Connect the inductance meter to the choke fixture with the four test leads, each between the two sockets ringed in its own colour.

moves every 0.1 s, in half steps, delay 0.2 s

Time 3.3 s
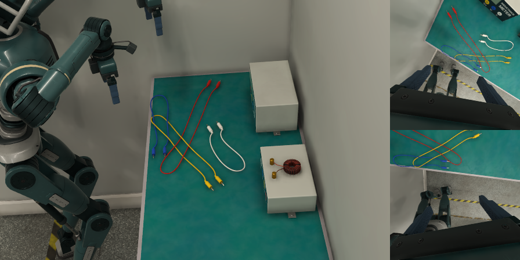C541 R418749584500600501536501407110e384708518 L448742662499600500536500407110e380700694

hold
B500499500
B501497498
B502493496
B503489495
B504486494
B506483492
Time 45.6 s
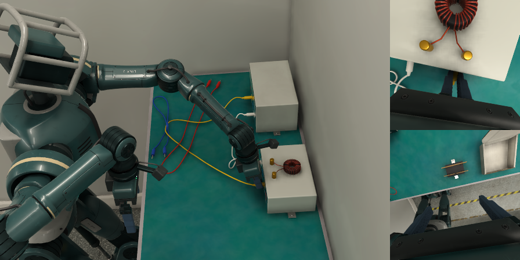C541 R446749465500600501502501400110e392708414 L528827551524597501502500400011e463749601

hold
L496500499500500500510
L496500499500500500506
hold
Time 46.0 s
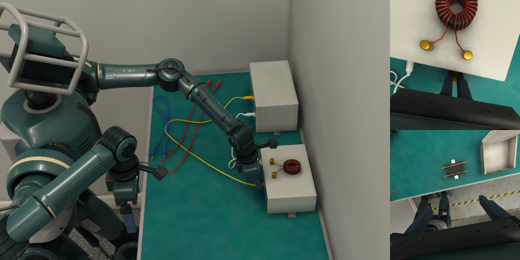C541 R446749465500600501502501400110e392708414 L528827551525597501502500400013e463749601

hold
L499496502500500500508
L494472501
L482448505500504500510
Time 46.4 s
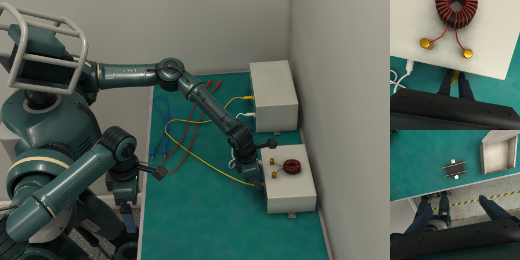C541 R446749465500600501502501400110e392708414 L527827551525597501502500400020e463749601

L454442524500518500500
L426454546501536498500e479446603
L408472562500550497500e466454622
L398490570500558497500
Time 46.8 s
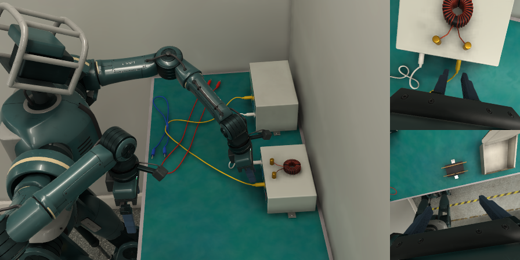C541 R446749465500600501502501400110e392708414 L519816556526597498490500401030e461740614

L396500572500560497500
L397504574498560499500
L397506574498560499500e423498610
L395508573498560499500e416500600
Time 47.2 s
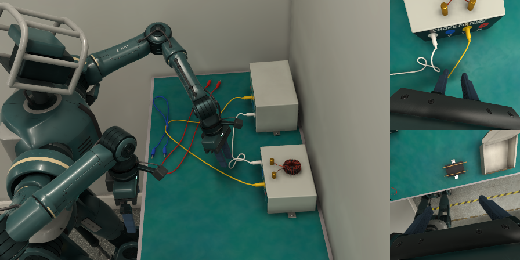C541 R446749465500600501502501400110e392708414 L497815570525596486450500413030e450736640

L395510573498560499500
L395514573497560498500
L394518575497560498500
L395520573498560499500
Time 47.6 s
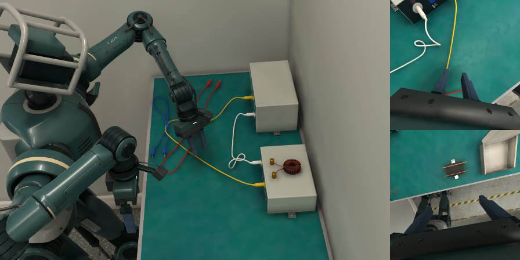C541 R446749465500600501502501400110e392708414 L476816586518595475418500442030e430738661

L399520571497558500500
L403522569497556500500
L422520555497544500500
L444514539500532500500
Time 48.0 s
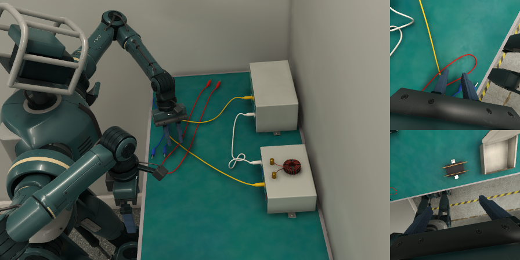C541 R446749465500600501502501400110e392708414 L457820599509594468403500475030e411742671

L472508519500518500500
L491504506
hold
hold
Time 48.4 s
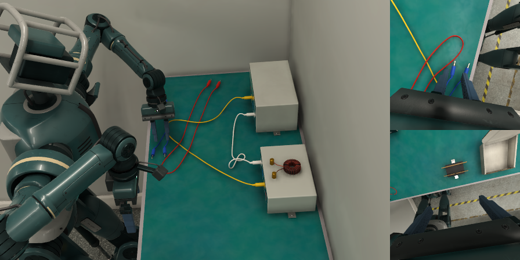C541 R446749465500600501502501400110e392708414 L447822606502594465400501495030e395746674

L503518500502498501500
L505538496
L505546496
L505546496
